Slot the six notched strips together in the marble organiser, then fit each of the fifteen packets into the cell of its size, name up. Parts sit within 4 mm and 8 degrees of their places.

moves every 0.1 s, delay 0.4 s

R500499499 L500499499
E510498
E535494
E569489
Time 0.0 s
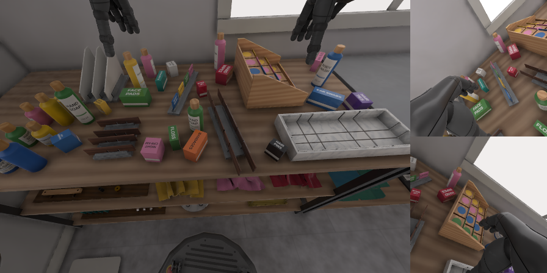C552 R550538345500600500512500599096t515488623i521606624m504606625r487607622l472604602e602525277 L451530343500600500488500401096t515512623i521394624m504394625r487393622l472396602e386520287 E507542

E599485
E612483
E606484
E579488
hold
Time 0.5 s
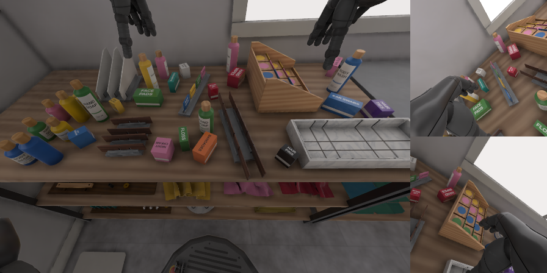C551 R562538339500600500523500597096t515488623i521606624m504606625r487607622l472604602e607526264 L463531347500600500478500403096t515512623i521394624m504394625r487393622l472396602e393521298 E513540

hold
hold
hold
hold
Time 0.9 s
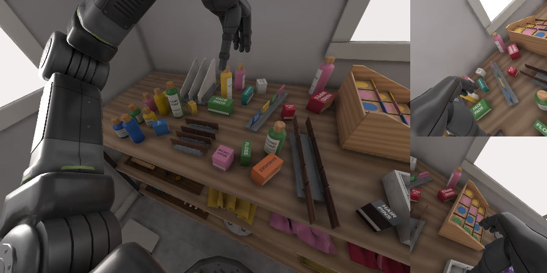C544 R603540297500600500563500578096t515488623i521606624m504606625r487607622l472604602e610527211 L518532348500600500437500422096t515512623i521394624m504394625r487393622l472396602e433522335 E539536

hold
hold
hold
Li501500500r500508501l500501501
Li502500500m501500500r500538496l502520507
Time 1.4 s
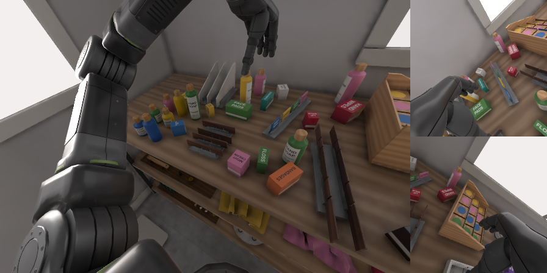C544 R606540292500600500566500575096t515488623i521606624m504606625r487607622l472604602e609527206 L523533347500600500434500425096t515512623i521394624m504394625r487393622l472396602e437522337 E542536

Li502500500m502500500r502562471l505552498
Lr502552451l507561471
Lr503524452l505539452
Lr501504474l502512465
Ll500499484
Lr500500498
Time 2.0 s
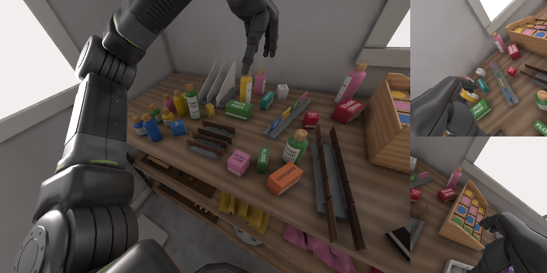C544 R606540292500600500566500575096t515488623i521606624m504606625r487607622l472604602e609527206 L523533347500600500434500425096t515512623i523395624m506394625r489456593l477450598e437522337 E542536

R499497498 L499497498r500500499l500499497
R499491498e498494499 L499491497e504500501
R498483497501500499500e496487498 L498483497501500499500e506497502
R498476497e494479497 L498477497e507491500
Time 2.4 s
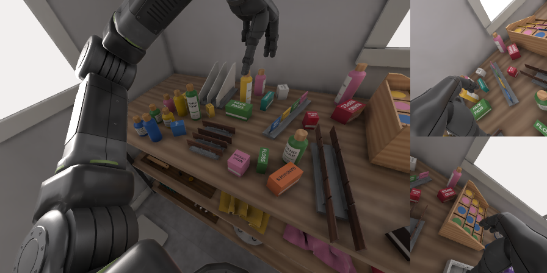C544 R606540292500600500566500575096t515488623i521606624m504606625r487607622l472604602e609527206 L523533347500600500434500425096t515512623i523394624m506394625r490460567l478461562e437522337 E542536

R498472497e493474497 L498472497e507485498
R499469498e491471499 L499469498e509483498
R500470500e492472499 L500470500e509482497
R500472500e492472499 L501472500e507480496
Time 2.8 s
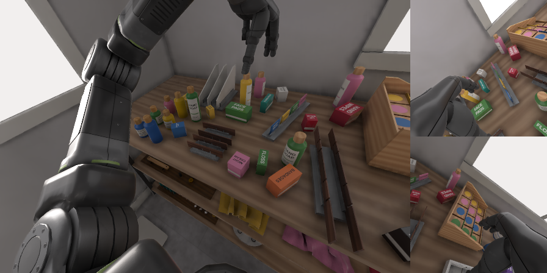C543 R607539293501600501567499575096t515488623i521606624m504606625r487607622l472604602e610528207 L524532348501600500434501425096t515512623i523394624m506394625r490460566l478461560e440525339 E542536

R500477500e494475498 L500477499e504482496
R500477499e494475497 L500477499e503481496
R500476499e494475498 L500476499e503481496
R500478499e495477498 L500478499e503482496
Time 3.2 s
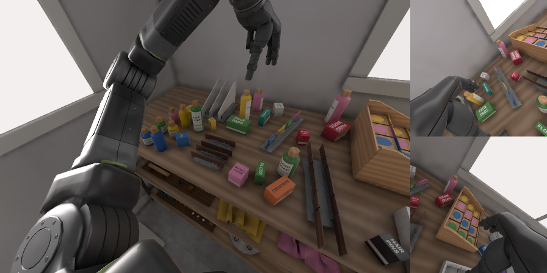C541 R611540297501600501567499574096t515488623i521606624m504606625r487607622l472604602e611530211 L529532353501600501433501425096t515512623i523394624m506394625r490460566l478461560e448531344 E542536

R500478500e495477499 L500478499e503483497
R500477500e495476499 L500476500e504481497
R500475499e495474499 L500474500e505480497
R500475499e495474499 L500475499e504480497
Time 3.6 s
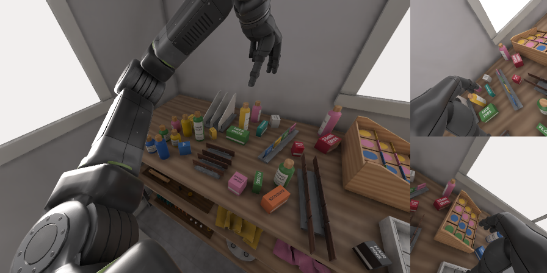C539 R615541301501600501567499574096t515488623i521606624m504606625r487607622l472604602e612530213 L532534357501600501433501426096t515512623i523394624m506394625r490460566l478461560e453534346 E542536

R500477499e496476499 L500478499e504482497
R500478500500500501500e496477500 L500478500e506483498
R500478500e497477500 L500478500500500501500e507484498
R500481500e498477499 L500481500e506486499
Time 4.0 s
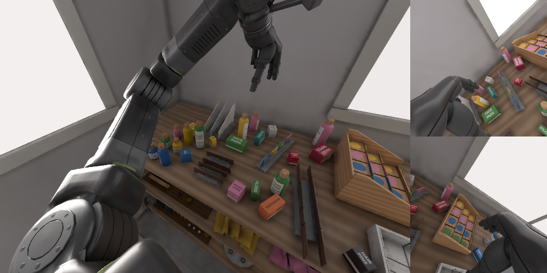C538 R618543304501600501567499574096t515488623i521606624m504606625r487607622l472604602e613531216 L536536360501600501433501426096t515512623i523394624m506394625r490460566l478461560e457537348 E542536

R500487499e499483498 L500487499e506492499
Le506499500
L500498499
L500498499
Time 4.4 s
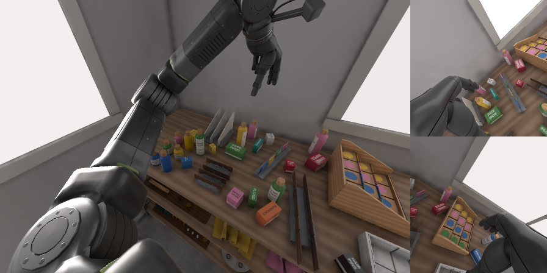C536 R621545307500600500567499574096t515488623i521606624m504606625r487607622l472604602e614532218 L538537363500600500433501426096t515512623i523394624m506394625r490460566l478461560e461540350 E542536

hold
hold
hold
B500495499
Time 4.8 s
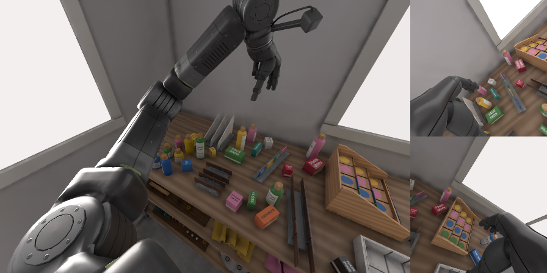C536 R621547308500600500567500574096t515488623i521606624m504606625r487607622l472604602e614532218 L539540364500600500433500426096t515512623i523394624m506394625r490460566l478461560e463543350 E542536

B501487498
R501499498500500500500 B503475496
L504497495500500500500 B504465495
L505498495 B505455493
B506448492
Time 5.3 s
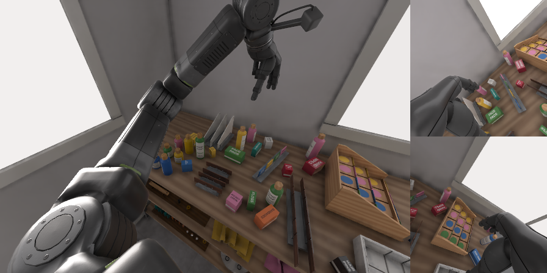C536 R622547308501600500567499574096t515488623i521606624m504606625r487607622l472604602e615532218 L539540364500600500433501426096t515512623i523394624m506394625r490460566l478461560e464543350 E542536

B507441491
B507436491
R499498499 B507434491
B507434490
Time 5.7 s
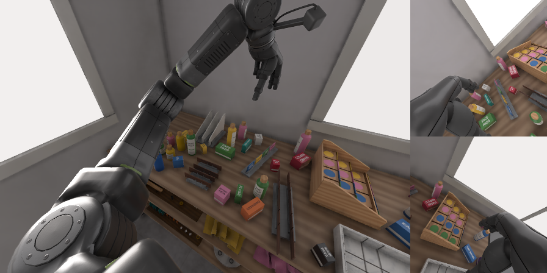C536 R622547307500600500567500574096t515488623i521606624m504606625r487607622l472604602e613532219 L540539363500600500433500426096t515512623i523394624m506394625r490460566l478461560e462543351 E542536

B506435490
B506437490
B506440491
B506447492
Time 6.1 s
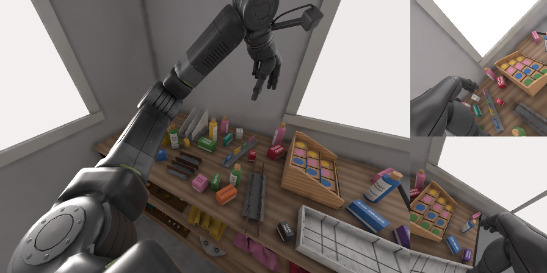C536 R622547308500600500567500574096t515488623i521606624m504606625r487607622l472604602e611532220 L539539364500600500433500426096t515512623i523394624m506394625r490460566l478461560e460543352 E542536

B505455494
B504464495
B503475496
B502485497
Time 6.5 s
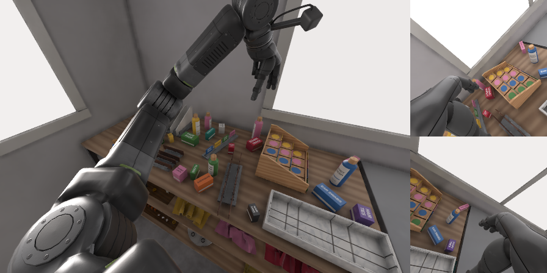C536 R621547308500600500567500574096t515488623i521606624m504606625r487607622l472604602e611531220 L539539364500600500433500426096t515512623i523394624m506394625r490460566l478461560e460543352 E542536

hold
hold
hold
hold
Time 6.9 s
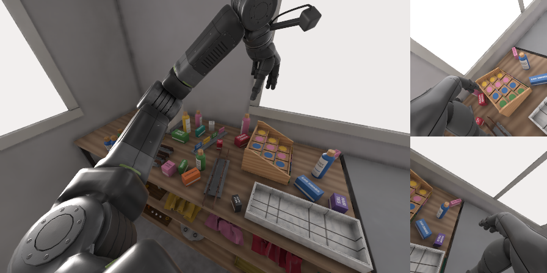C536 R621547308500600501567500574096t515488623i521606624m504606625r487607622l472604602e612531220 L538539364500600500433500426096t515512623i523394624m506394625r490460566l478461560e461543351 E542536

hold
L497505499501504501500t500498500i500505501m500502500e489502501
L491514502502508501500t500493501i500510501m500507500e476506502
Re500501501 L483531507503513501500t500488501i501514501m500512500e465517503
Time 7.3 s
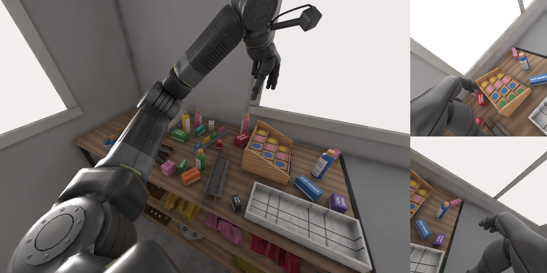C536 R621547308501600500567499574096t515488623i521606624m504606625r487607622l472604602e615531218 L539540364501600500433500426096t515512623i523394624m506394625r490460566l478461560e464543350 E542536

L478545509504517501500t500486501i501512500m500512500
L476554510504519501500t500488500i500511500m500512500
L477556509504519501500t500489500i500511500m500512500
L480555508504518501500t500488500i500512500m500512500
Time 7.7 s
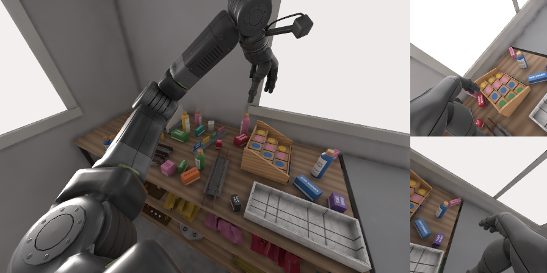C536 R621547308500600500567500574096t515488623i521606624m504606625r487607622l472604602e614531218 L536543365499600502428501430092t515507624i523403626m506399625r490460566l478461560e459544351 E542536

L481556507504518501500t500488500i500512500m500512500
L481556507504517500500t500489500i500512500m500512500
L480556507504517500500t500490500i500511500m500512500
L481556508504517500500t500491500i500506500m500510500
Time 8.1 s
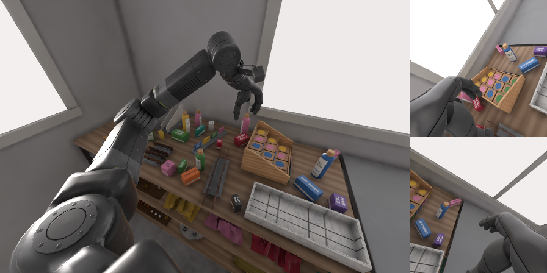C536 R622547308500600500567500574096t515488623i521606624m504606625r487607622l472604602e614532218 L529564369499600507414503449060t515491624i524418626m506415625r490460566l478461560e444555350 E542536

L481556507504518500500t500495500i500503500m500505500
L481556507505518499500t500496500m500503500
L481556507505518499500t500497499i500503499m500502499
L481557508504518498500t501489497i499506498m500506498r500500498l501500498
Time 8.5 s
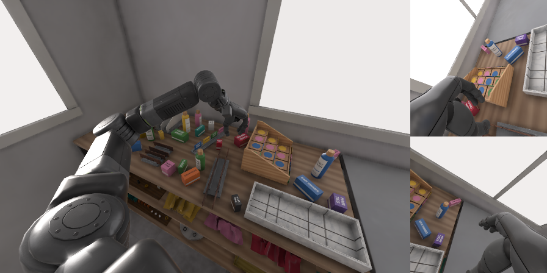C536 R622547308500600500567500574096t515488623i521606624m504606625r487607622l472604602e614532218 L521585372501599513404505471031t515477625i524433626m506430625r490460566l478461560e428565346 E542536

L481556508504518498500t500499500i499500500m501500500r500499500l501500500
L481556508504518498500i500498501r500500501
L481554507505518498500r500500501
L484548505504517498500
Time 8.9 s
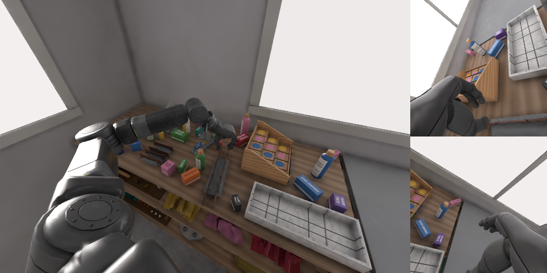C536 R622547308500600500567500574096t515488623i521606624m504606625r487607622l472604602e614532218 L514608376505598518400506495021t515472624i524436625m506435625r490460566l478461560e417568340 E542536

L488538503504514498500
L494526502503511499500
L497517500502507499500
L499508499501504500500
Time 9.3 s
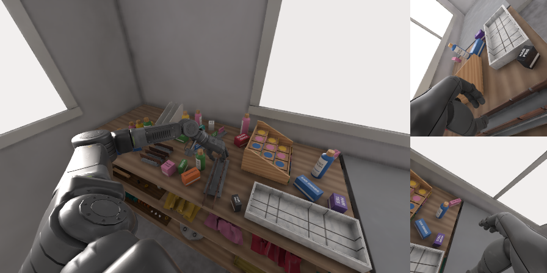C536 R622547308500600500567500574096t515488623i521606624m504606625r487607622l472604602e615532218 L507629379513597521402509518021t515471624i524436626m507435625r490460566l479461560e413572337 E542536

hold
hold
hold
hold
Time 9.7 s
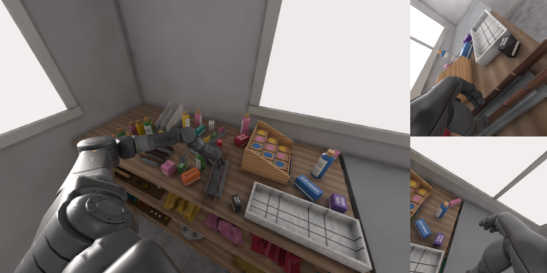C536 R622547308500600500567500574096t515488623i521606624m504606625r487607622l472604602e615532218 L505639380517596522405510531021t515471624i524436626m507435625r490460566l479461560e414577336 E542536

hold
L500497498
hold
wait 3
L500506500
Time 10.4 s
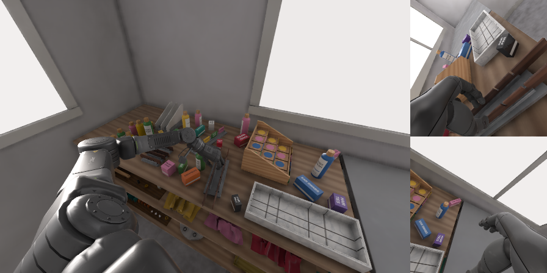C536 R622547308500600500567500574096t515488623i521606624m504606625r487607622l472604602e614532218 L505640380517596522406509532021t515471624i524436626m507435625r490460566l479461560e414578336 E542536

L500513501
L500517500
L499515500
L500512498
L500508498
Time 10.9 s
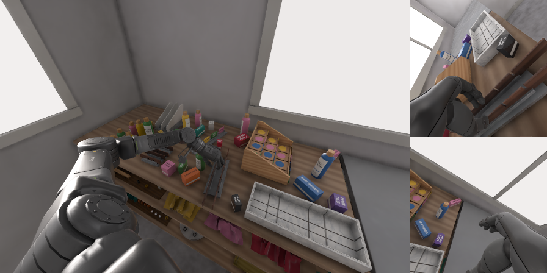C536 R622547308500600500567500574096t515488623i521606624m504606625r487607622l472604602e615532218 L505640380517596522406509531021t515471624i524436626m507435625r490460566l479461560e415578336 E542536

hold
hold
hold
Lt500497500i500504500m500503500
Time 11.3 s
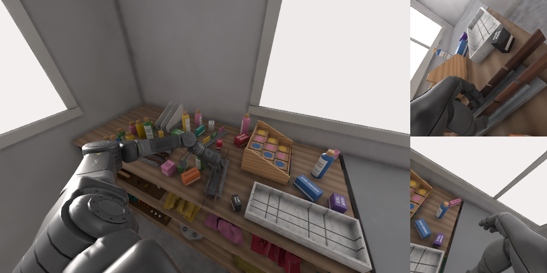C536 R622547308500600500567500574096t515488623i521606624m504606625r487607622l472604602e614532218 L505647381517596522406509532021t515471624i524436626m507435625r490460566l479461560e416581335 E542536

Lt500495500i500506500m500505500
Lt500495500i500506500
Lt500496500i500506500m500505500
Lt500496500i500506500m500505500
Lt500496500i500507500m500505500
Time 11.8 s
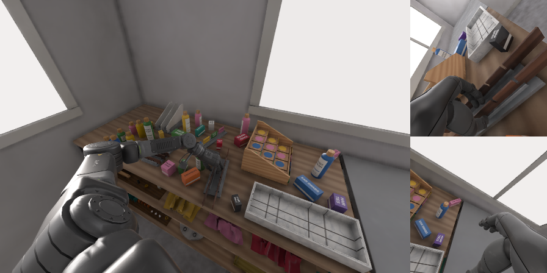C536 R622547308500600500567500574096t515488623i521606624m504606625r487607622l472604602e615532218 L505648381517596522406509531020t515471624i524436626m507436625r490460566l479461560e416582335 E542536

Lt500496500m500505500
Lt500495500m500505500
Lt500496498i499505498m499501499
Lt501488495i498509496m499504497r500500498l500500498
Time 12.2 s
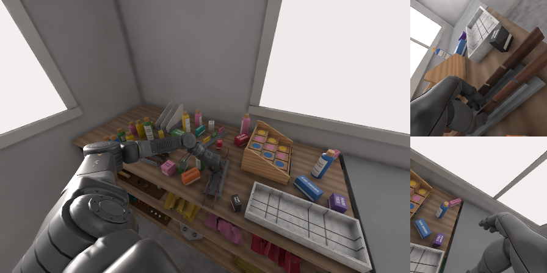C536 R622547308500600500567500574096t515488623i521606624m504606625r487607622l472604602e614532218 L505648381517596522406509532007t515465624i524444626m507442625r490460566l479461560e416582335 E542536

L500499499t502480492i497512495m499507495r500500497
Lt502479491i496512495m499508496r500500497l500500497
L500497499t502480492r500500497e499496501
L500489499i496513495r500500497l501500498
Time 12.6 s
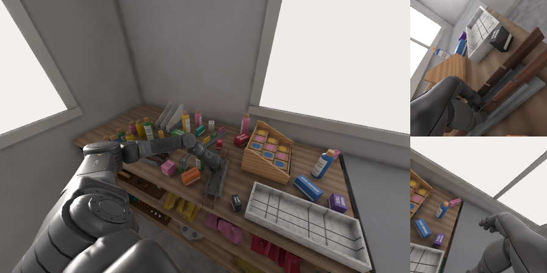C536 R622547308500600500567500574096t515488623i521606624m504606625r487607622l472604602e615532218 L505648381517596522406509531001t515463625i524448626m507447626r490460566l479461560e416582336 E542536

L500479499r500500497l501499498
L502469497500495500500r500500497l501499498
L506464494500490500500l500500498
L517461487500484500500i497512495r500499497l500500498
